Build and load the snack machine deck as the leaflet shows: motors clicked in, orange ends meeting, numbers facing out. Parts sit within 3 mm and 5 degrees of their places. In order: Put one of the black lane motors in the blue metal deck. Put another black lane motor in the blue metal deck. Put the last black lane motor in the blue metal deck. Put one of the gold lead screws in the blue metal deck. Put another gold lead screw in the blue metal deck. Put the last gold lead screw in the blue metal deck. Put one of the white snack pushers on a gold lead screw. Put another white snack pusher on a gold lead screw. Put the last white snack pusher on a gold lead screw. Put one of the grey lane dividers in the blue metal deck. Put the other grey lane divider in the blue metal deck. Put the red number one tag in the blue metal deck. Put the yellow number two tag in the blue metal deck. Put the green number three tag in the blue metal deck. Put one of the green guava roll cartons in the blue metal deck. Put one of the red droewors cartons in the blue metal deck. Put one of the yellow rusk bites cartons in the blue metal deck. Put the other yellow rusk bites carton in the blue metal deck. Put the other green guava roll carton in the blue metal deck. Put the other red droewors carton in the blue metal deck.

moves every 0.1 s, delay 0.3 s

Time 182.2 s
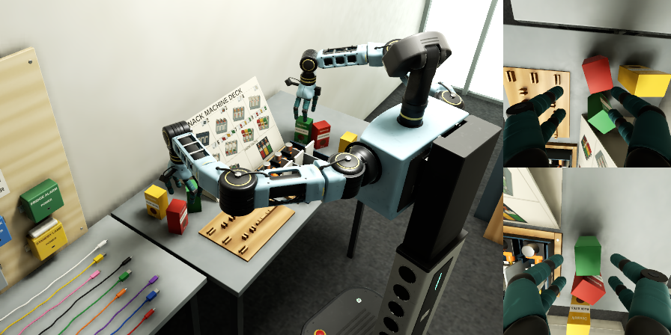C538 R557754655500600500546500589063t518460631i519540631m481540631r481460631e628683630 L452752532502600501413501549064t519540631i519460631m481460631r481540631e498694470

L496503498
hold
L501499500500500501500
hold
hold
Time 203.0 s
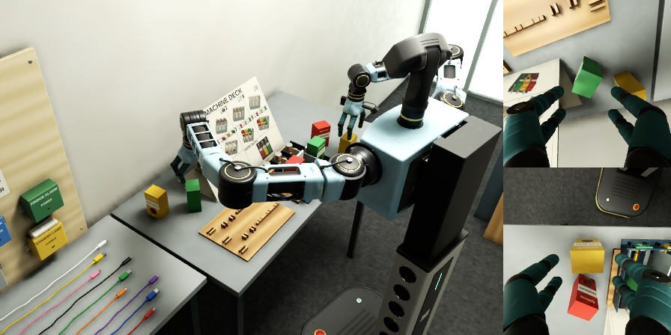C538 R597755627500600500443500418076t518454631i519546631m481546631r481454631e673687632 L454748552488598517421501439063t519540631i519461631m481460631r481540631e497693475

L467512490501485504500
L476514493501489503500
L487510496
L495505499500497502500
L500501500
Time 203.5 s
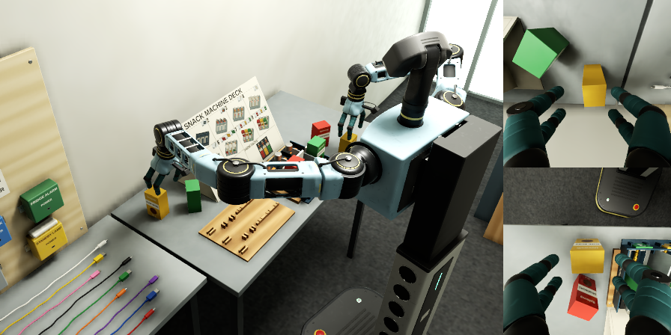C538 R597755627500600500443500418076t518454631i519546631m481546631r481454631e672687632 L432753545478596515445501416063t519540631i519461631m481460631r481540631e496694481

hold
hold
hold
hold
L502499500
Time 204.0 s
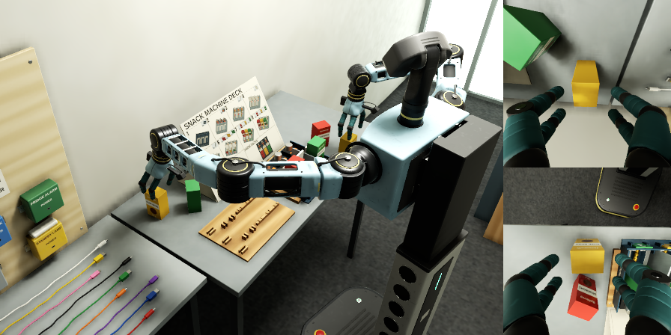C538 R597755627500600500443500418076t518454631i519546631m481546631r481454631e673687632 L429755544476596514449500414063t519540631i519461631m481460631r481540631e496695481

L503499501
hold
hold
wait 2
L499506501
L498513503500501500500
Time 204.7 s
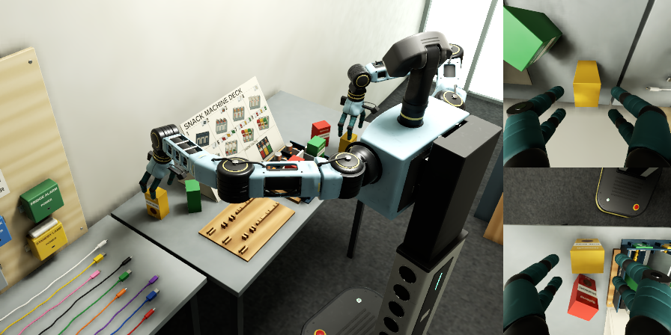C538 R597755627500600500443500418076t518454631i519546631m481546631r481454631e672687632 L430755545476596514449500414063t519540631i519461631m481460631r481540631e496695481

L497516503
L497516502
L497514502
L498513501t500495500i500505500m500505500r500495500
L498510501
L499508501t500495500i500505500r500495500
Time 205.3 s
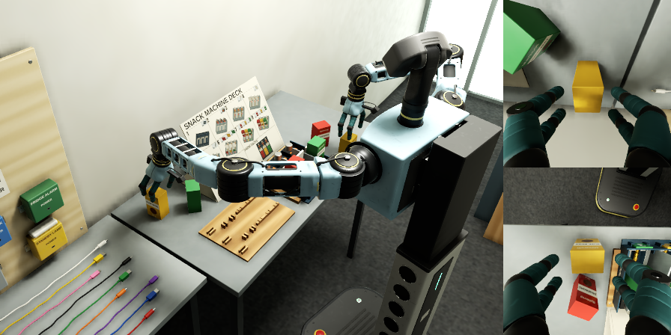C538 R597755627500600500443500418076t518454631i519546631m481546631r481454631e672687632 L428760546476596514448500415063t519540631i519461631m481460631r481540631e495697484

Lt500495500i500505500m500505500r500495500
Lt500495500i500505500m500505500r500495500
Lt500495500i500505500m500505500r500495500
Lt500495500i500505500m500505500r500495500
Lt500495500i500505500m500505500r500495500
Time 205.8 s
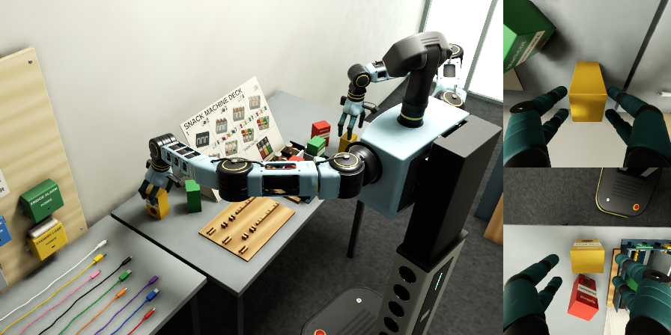C538 R597755627500600500443500418076t518454631i519546631m481546631r481454631e673687632 L427765547476596514448500415052t519534631i519466631m481465631r481535631e495699486

Lt500495500i500505500m500505500r500495500
Lt500499500i500502500m500502500r500498500
Lt500496499i500507498m500507498r500494498
L501495499t500493498i500513497m500513497r500489497
L501487499t500491497i500515496m500515496r500486496
L501474499t500491498i500514497m500513497r500487497
L502462500
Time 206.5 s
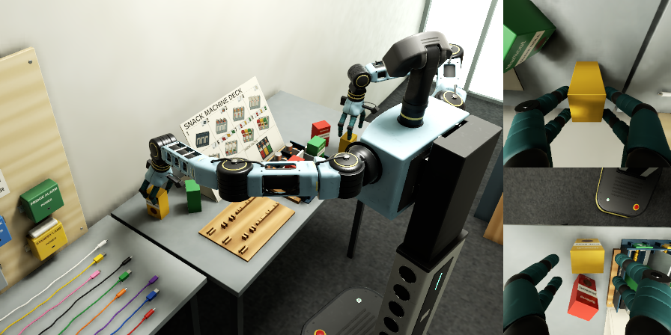C538 R597755627500600500443500418076t518454631i519546631m481546631r481454631e672687632 L427765546476596514448500415042t519529631i519471631m481471632r481529631e495699486

L505451501500501500500m500513497
L510442503500503500500
L520439506500507500500
L532443510500511499500
L543450514500516499500
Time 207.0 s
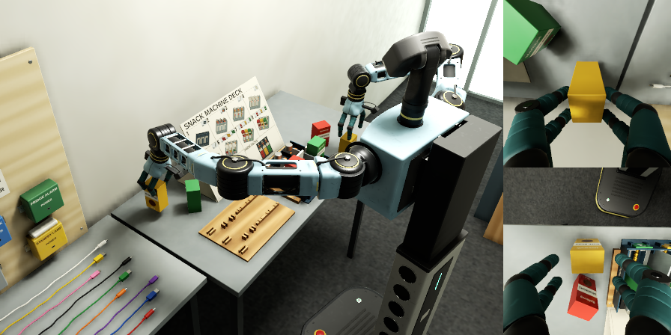C538 R597755627500600500443500418076t518454631i519546631m481546631r481454631e673687632 L428751547476596514447500415039t519527631i519472631m481472631r481528631e495693484

L551458517500519499500
L556465519500521500500
L559472520500522500500e502490492
L561477521500522499500
L562480521500523499500
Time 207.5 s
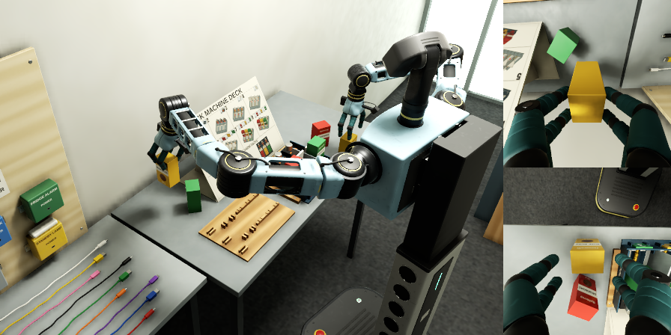C538 R597755627500600500443500418076t518454631i519546631m481546631r481454631e672687632 L441731551479596518434500425039t519527631i519472631m481472631r481528631e496688479

L563483522500524499500
L564486522500524499500
L564489522499524499500
L565491522500524499500
L565493522500524499500e500491515
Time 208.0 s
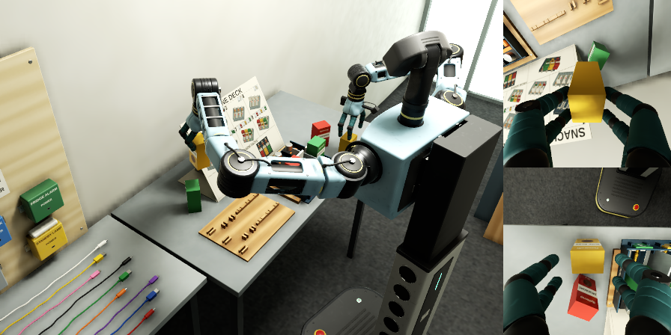C538 R597755627500600500443500418076t518454631i519546631m481546631r481454631e672686632 L466720560485596524413499450039t519527631i519472631m481472631r481528631e497685476

L565494522500524499500e500491519
L565496522500524499500
L565498522500524499500
L565501523500524499500
L565503523500524499500
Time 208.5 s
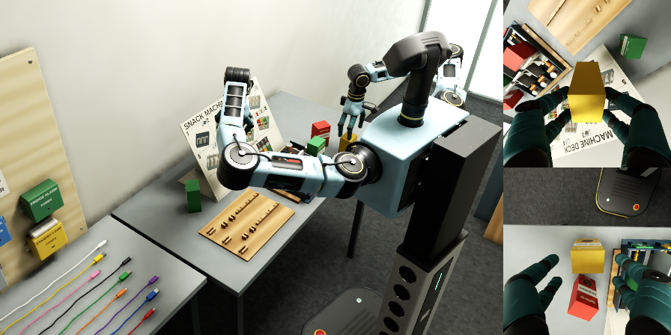C538 R597755627500600500443500418076t518454631i519546631m481546631r481454631e672687632 L493717570494596527402499482039t519527631i519472631m481472631r481528631e497682480

L565506522500525499500
L565508522500525499500
L564511522500524499500
L563515522500523499500e509499542
L561521521500522499500e510503541
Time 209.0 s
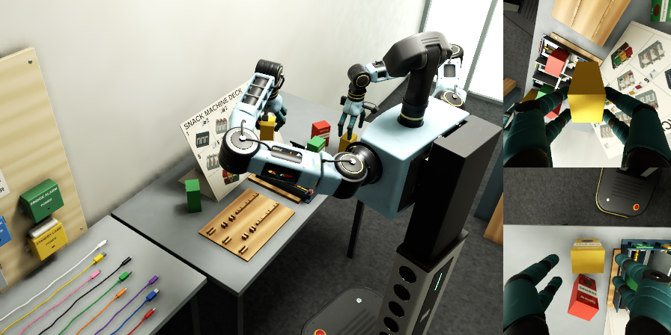C538 R597755627500600500443500418076t518454631i519546631m481546631r481454631e672687632 L521717580504596527402499517039t519527631i519472631m481472631r481528631e497680493

L557527519500521499500e511506539
L547534515501518499500
L533539510501513499500
L519540505
L509537501
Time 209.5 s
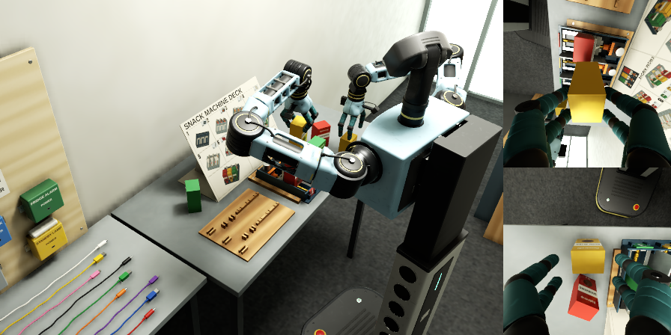C538 R597755627500600500443500418076t518454631i519546631m481546631r481454631e672687632 L547724590512596523413499549039t519527631i519472631m481472631r481528631e501680511

L503528499500501499500
L501516498
hold
hold
hold
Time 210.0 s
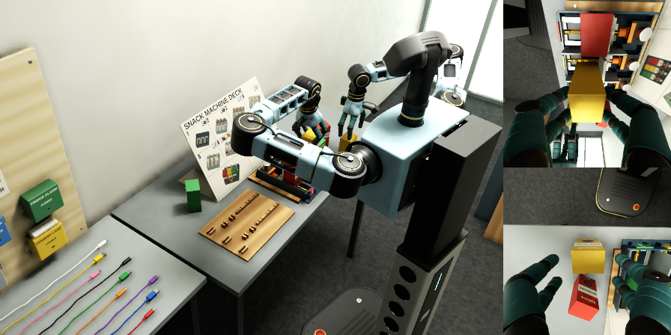C538 R597755627500600500443500418076t518454631i519546631m481546631r481454631e672687632 L555740593516596522419500559039t519527631i519472631m481472631r481528631e503686518

hold
hold
hold
L499499498
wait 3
L498508499501501500500
L497516501
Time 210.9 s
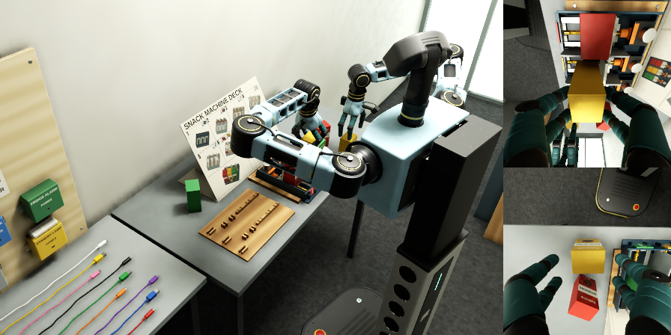C538 R597755627500600500443500418076t518454631i519546631m481546631r481454631e672687632 L555742592516596522419500559039t519527631i519472631m481472631r481528631e503687517

L495522501500501500500
L495522502
L496521501
L497518501
L498516500
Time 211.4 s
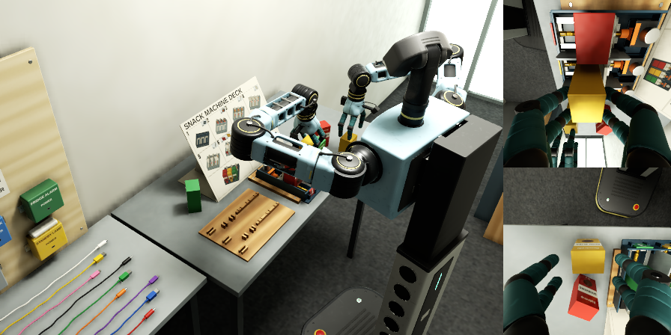C538 R597755627500600500443500418076t518454631i519546631m481546631r481454631e672687632 L554747593516596522420500560039t519527631i519472631m481472631r481528631e502689517

L498515500
L499512499
L500509499
L500506499
L500505499
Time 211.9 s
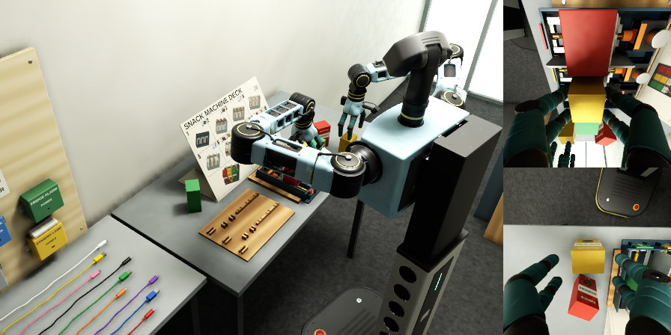C538 R597755627500600500443500418076t518454631i519546631m481546631r481454631e672687632 L553755594516596522420500560039t519527631i519472631m481472631r481528631e502693518

L500503498
hold
hold
Lt500494499i500510498m500510498r500491499
L500500499t500498500i500504500m500503500r500497500
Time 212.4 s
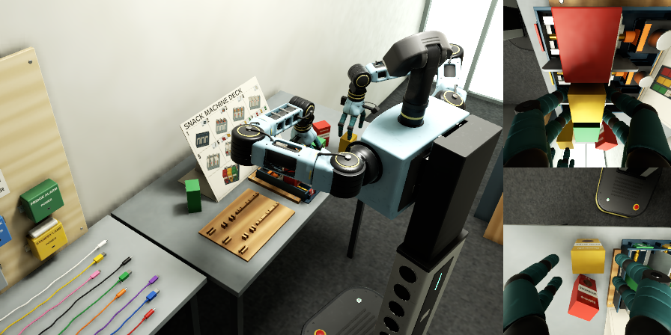C538 R597755627500600500443500418076t518454631i519546631m481546631r481454631e672687632 L553758594516596522420500560039t519527631i519472631m481472631r481528631e502695518

Lt500501500i500499500m500499500r500501500
Lt500503500i500497500m500497500r500503500
Lt500505500i500495500m500495500r500505500
Lt500506500i500495500m500494500r500506500
Lt500504500m500496500r500504500
Li500498500r500502500
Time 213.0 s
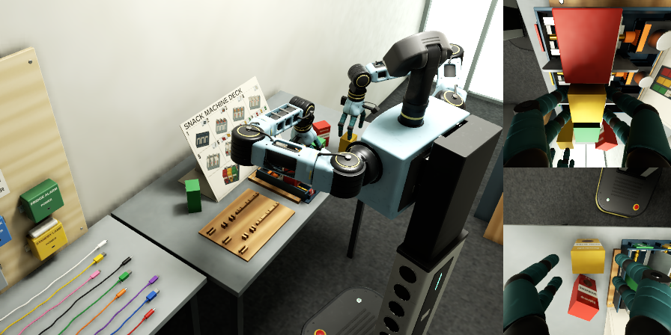C538 R597755627500600500443500418076t518454631i519546631m481546631r481454631e672687632 L553758594516596522420500560044t519530631i519469631m481470631r481530631e502695518

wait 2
L500493499
L500485499t500506500i500494500m500494500r500506500
L500474499t500508500i500492500m500493500r500508500
L499466498
L488461494500503500500t500503500
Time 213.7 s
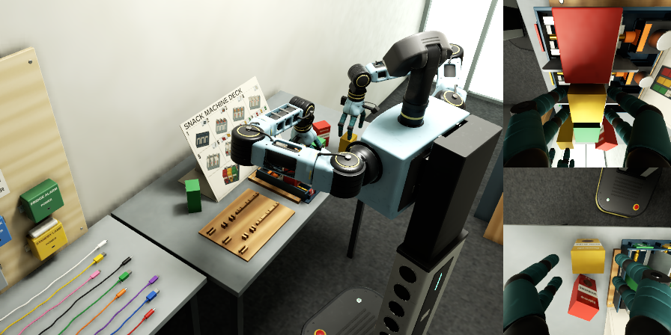C538 R597755627500600500443500418076t518454631i519546631m481546631r481454631e672687632 L553757594516596522420500560053t519534631i519465631m481465631r481534631e502695518

L475460488500506500500e493483480
L459466482500509500500
L448474478499511500500
L442482475499512501500
L439487474498513501500
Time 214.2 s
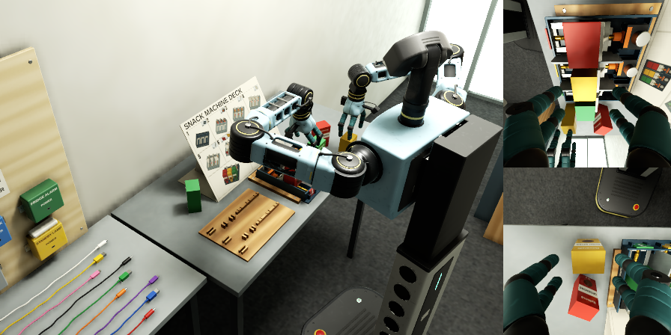C538 R597755627500600500443500418076t518454631i519546631m481546631r481454631e672687632 L548742592517596521422500563068t519542631i519458631m481459631r481542631e500688511

L438490474499513501500
L438493474498513501500
L437495474499513502500
L437496473499513502500
L437497473499513502500
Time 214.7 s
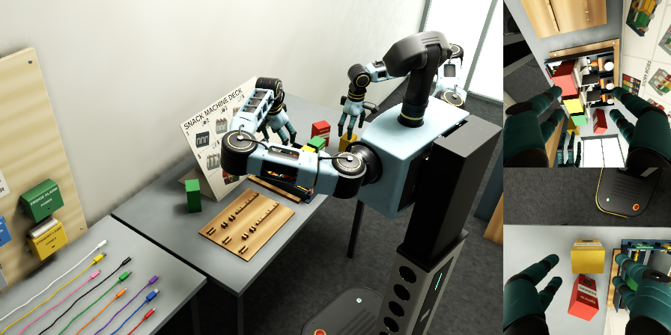C538 R597755627500600500443500418076t518454631i519546631m481546631r481454631e673687632 L525735583520596518434500575068t519542631i519458631m481459631r481542631e497688499

L437498473499514502500
L437499473499514502500
L437501473499513502500e500498497
L438503473499513502500
L438504474499513502500
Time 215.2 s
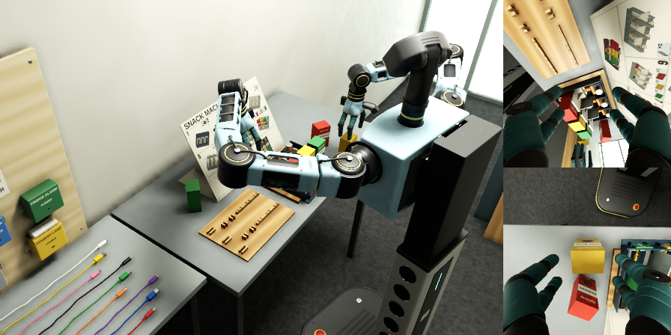C538 R597755627500600500443500418076t518454631i519546631m481546631r481454631e673687632 L498733572521597513450500586068t519542631i519458631m481459631r481542631e496690489

L438506474499513503500
L439509474499513503500
L445518477499512503500
L455527480499510502500
L471537487499506502500
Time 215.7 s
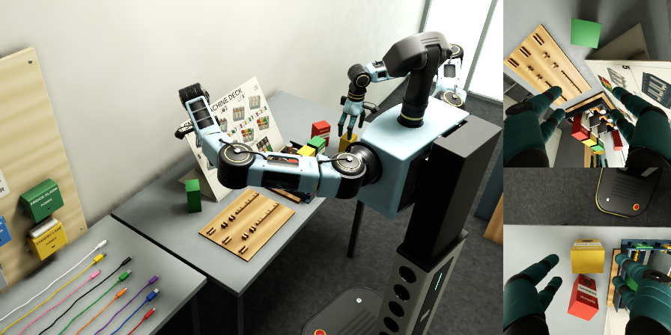C538 R597755627500600500443500418076t518454631i519546631m481546631r481454631e673687632 L471734561522597508468500595068t519542631i519458631m481459631r481542631e496690490

L486541493
L496540497
L500533498
L501521499
L501510499
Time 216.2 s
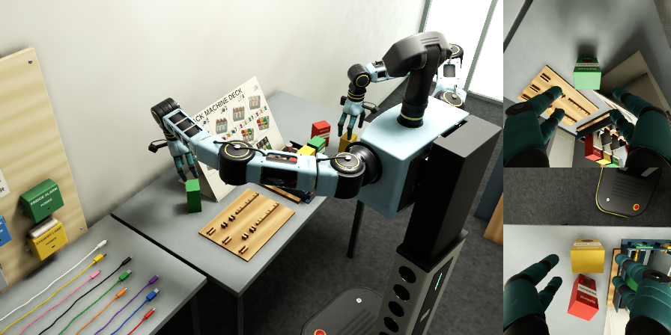C538 R597755627500600500443500418076t518454631i519546631m481546631r481454631e673687632 L454746554522597504480500598068t519542631i519458631m481459631r481542631e496694497

hold
hold
hold
hold
hold
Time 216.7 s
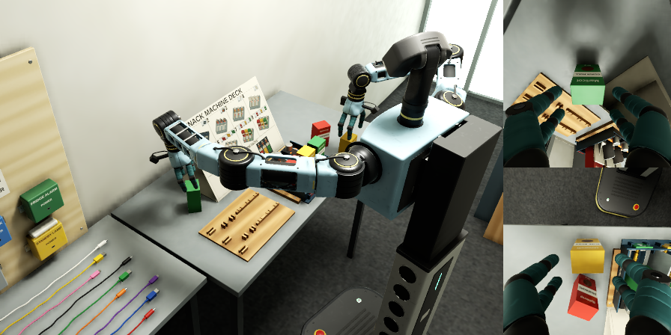C538 R597755627500600500443500418076t518454631i519546631m481546631r481454631e673687632 L454755554521598504480500598068t519542631i519458631m481459631r481542631e496697496

hold
L502499500
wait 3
R500506499
R500513499
R500516499
R500515499
R501514499
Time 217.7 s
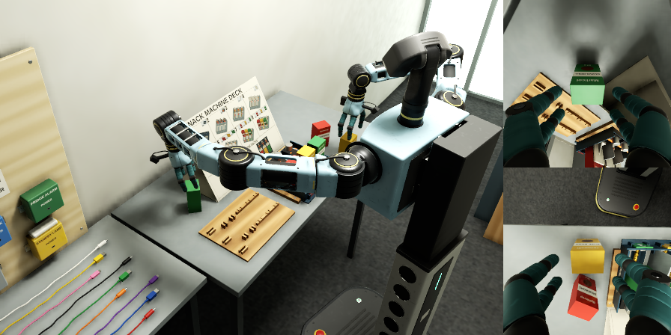C538 R597755627500600500443500418076t518454631i519546631m481546631r481454631e672687632 L454755554521598504480500598068t519542631i519458631m481459631r481542631e496697496

R501513499t500505500i500495500m500495500r500505500
R501511499
R501508500t500505500i500495500m500495500
R501505500t500505500i500495500m500495500r500505500
Rt500505500i500495500m500495500r500505500
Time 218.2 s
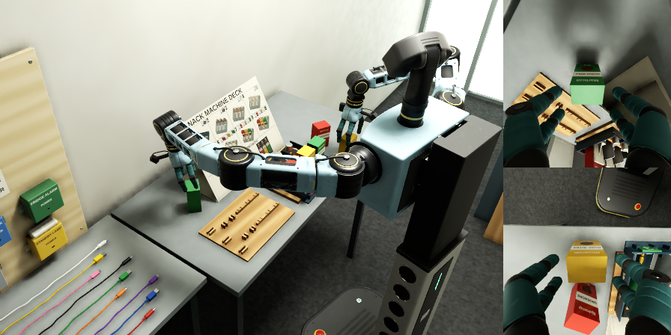C538 R597762626500600500443500418074t518455631i519545631m481545631r481455631e671689632 L454755554521598504480500598068t519542631i519458631m481459631r481542631e496697496

Rt500505500i500495500m500495500r500505500
Rt500505500i500495500m500495500r500505500
Rt500505500i500495500m500495500r500505500
Rt500501500i500495500m500495500r500505500
Rt500502500i500497500m500497500r500503500
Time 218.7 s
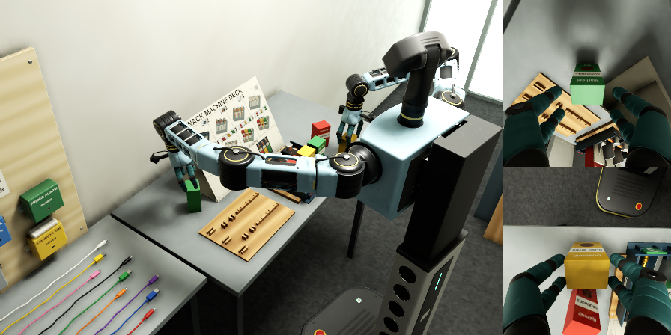C538 R597764627500600500443500418058t518464631i519537631m481537631r481463631e671690633 L454755554521598504480500598068t519542631i519458631m481459631r481542631e496697496

Rt500505499i500492499m500492499r500508499
Rt500509499i500487498m500487498r500513498
Rt500510499i500486498m500486498r500514498
Rt500509499
R500499499
Ri500486498
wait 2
R501492498
R502484497
R502474492
R503467486
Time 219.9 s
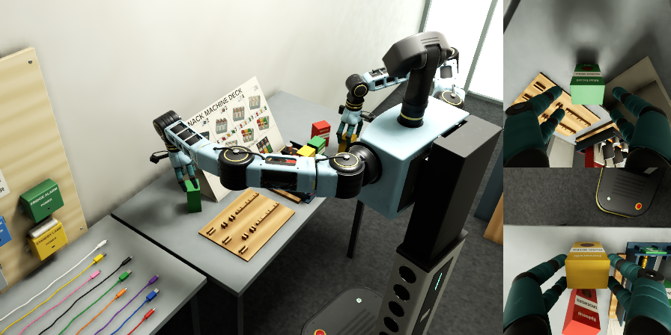C538 R597764626500600500443500418052t518466631i519535631m481535631r481466631e671690633 L454755554521598504480500598068t519542631i519458631m481459631r481542631e496697496

R503463475e503487498
R504461464e499484498
R501463454500501500500e493483500
R497467448e482480501
R489472446
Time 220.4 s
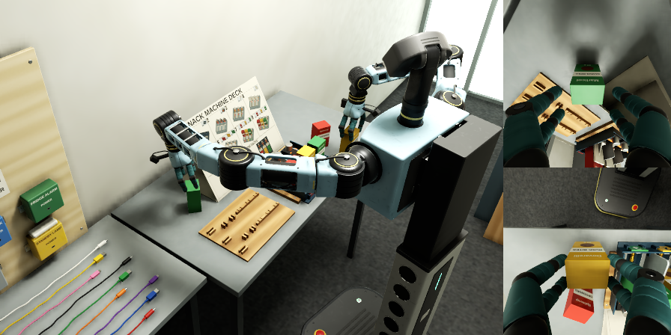C538 R597753622500600500443500418052t518466631i519535631m481535631r481466631e673687632 L454755554521598504480500598068t519542631i519458631m481459631r481542631e496697496

R480476446 L501499499
R469482450499501499500
R459487456
R452493465e435483494
R450498473e440489491
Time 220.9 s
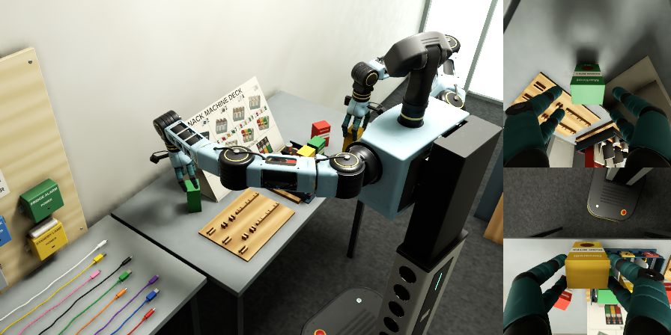C538 R593739599500600501442501418052t518466631i519535631m481535631r481466631e659676632 L454755554521598504480500598068t519542631i519458631m481459631r481542631e496697496

R452502482e449495490
R458506489499501502500e458501490
R467511494
R476513497
R487511498
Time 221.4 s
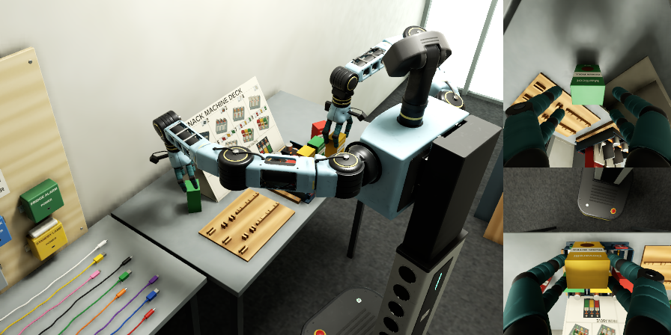C538 R575737587501600500442501419052t518466631i519535631m481535631r481466631e637671629 L454755554521598504480500598068t519542631i519458631m481459631r481542631e496697496

R494505499500500501500
hold
hold
R502500500
hold
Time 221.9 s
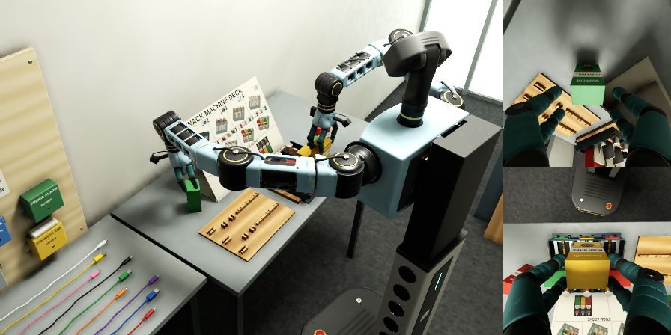C538 R564741586500600500441500419052t518466631i519535631m481535631r481466631e628673627 L454755554521598504480500598068t519542631i519458631m481459631r481542631e496697496

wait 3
R502500500
hold
hold
R501507501
R500514502501499501500
R499520503
R498522504
R498521503
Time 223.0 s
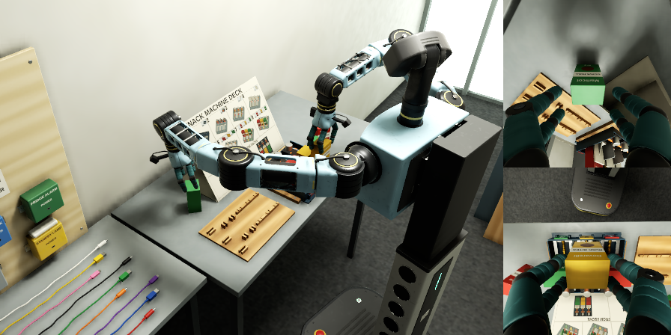C538 R564743586500600500441500419052t518466631i519535631m481535631r481466631e627674627 L454755554521598504480500598068t519542631i519458631m481459631r481542631e496697496

R498519502
R499515501
R501512501e498503500
R502510500
R502508499
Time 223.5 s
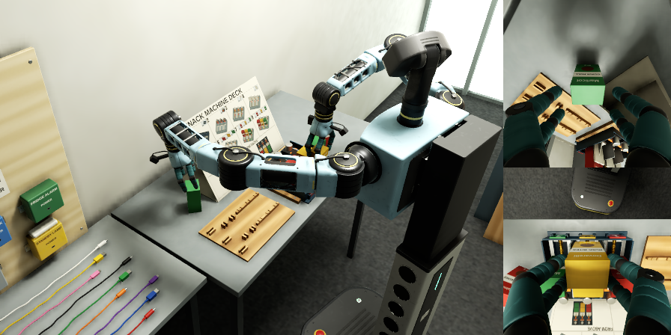C538 R563752587500600501442500419052t518466631i519535631m481535631r481466631e625678628 L454755554521598504480500598068t519542631i519458631m481459631r481542631e496697496

R502505499
hold
hold
hold
Rt500506499i500490498m500490498r500509498
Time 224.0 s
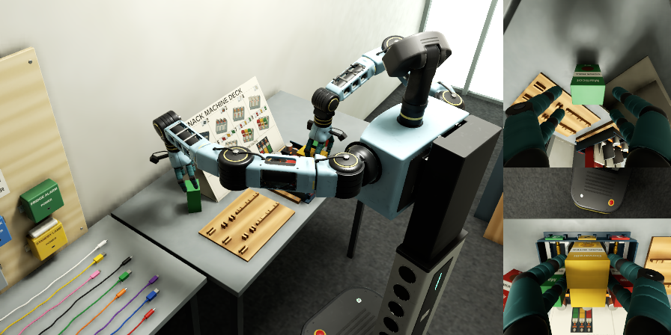C538 R563755587499600501442500419052t518466631i519535631m481535631r481466631e625679628 L454755554521598504480500598068t519542631i519458631m481459631r481542631e496697496

Rt500502500i500497500m500497500r500503500
Rt500499500i500501500m500501500r500499500
Rt500497500i500503500m500503500r500497500
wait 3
Rt500499500
hold
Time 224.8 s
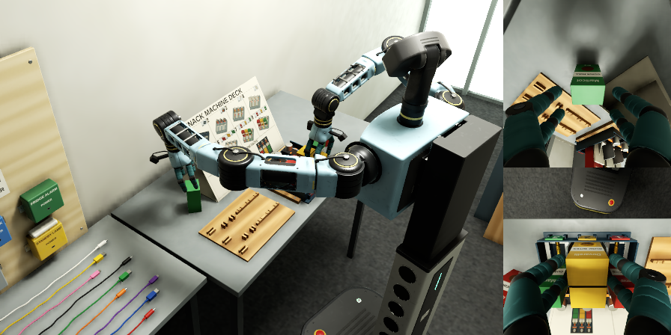C538 R563756587499600501442500419059t518463631i519538631m481538631r481463631e625679628 L454755554521598504480500598068t519542631i519458631m481459631r481542631e496697496

hold
R501493500
R503486501t500494500i500505500m500506500r500494500
R509480506500503500500t500491500i500508500m500508500r500491500
R517478513499507500500
R529480524499512500500t500496500
R540485534500517499500m500502500e551495512
R547489541500520499500e559498510
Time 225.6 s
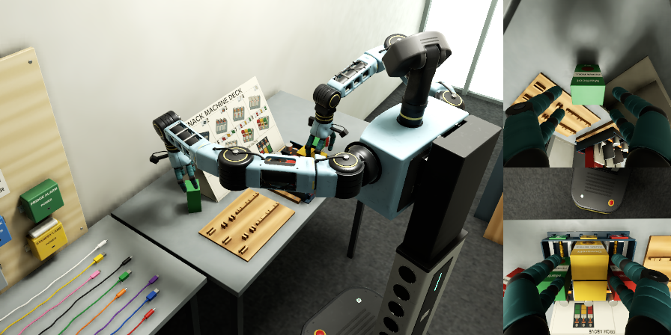C538 R564751588499600501440500420070t518456631i519543631m481543631r481457631e626677628 L454755554521598504480500598068t519542631i519458631m481459631r481542631e496697496

R551492544500522499500e566502507
R552495544500523499500e568508503
R553496545500523499500e568513498
R553498545500523499500e568518493
R553499545500523499500e564521488
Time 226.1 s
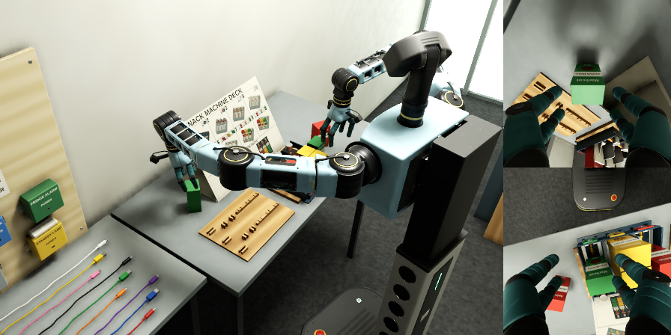C538 R582745604499600500421499438075t518454631i519546631m481545631r481454631e649676633 L454755554521598504480500598068t519542631i519458631m481459631r481542631e496697496

R552500544500523499500e558521483
R551501542500522498500
R546502538501520498500
R541503534501518498500
R533505528501514499500
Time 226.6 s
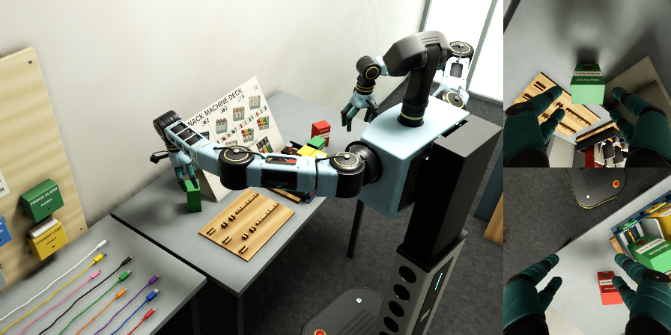C538 R604744623499600499405498468076t518454631i519546631m481545631r481454631e678684629 L454755554521598504480500598068t519542631i519458631m481459631r481542631e496697496

R526506522500511499500
R516505513500507499500
hold
R503501501
hold
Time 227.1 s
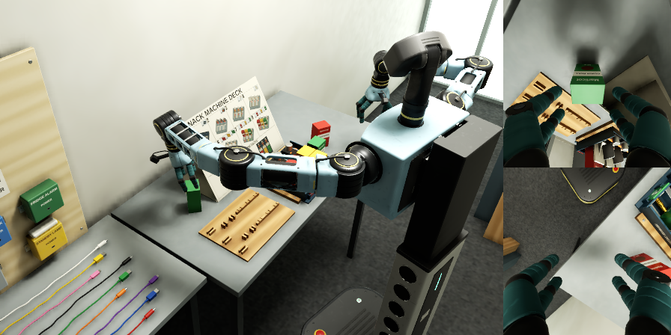C538 R619746636499600499401499490076t518454631i519546631m481545631r481454631e694692621 L454755554521598504480500598068t519542631i519458631m481459631r481542631e496697496

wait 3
R500499499
hold
hold
R500499499
hold
hold
L502506500
L504512500
L505515500
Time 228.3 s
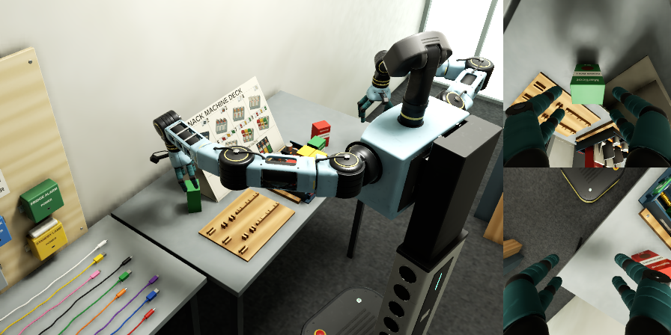C538 R619747637500600499400500492076t518454631i519546631m481545631r481454631e694693621 L454755554521598504480500598068t519542631i519458631m481459631r481542631e496697496

L504514500
L504513500
L503512500t500495500i500505500m500505500r500495500
L503510500
L503508499t500495500r500495500
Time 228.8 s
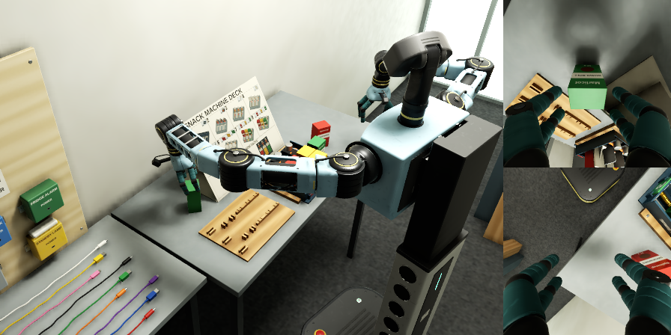C538 R619747637500600499400500492076t518454631i519546631m481545631r481454631e694693621 L455759554521598504480500598068t519542631i519458631m481459631r481542631e496699496

Lt500495500i500505500m500505500r500495500
Lt500495500i500505500m500505500r500495500
Lt500495500i500505500m500505500r500495500
Lt500499500i500502500m500502500r500497500
Lt500495500i500508499m500508499r500492499
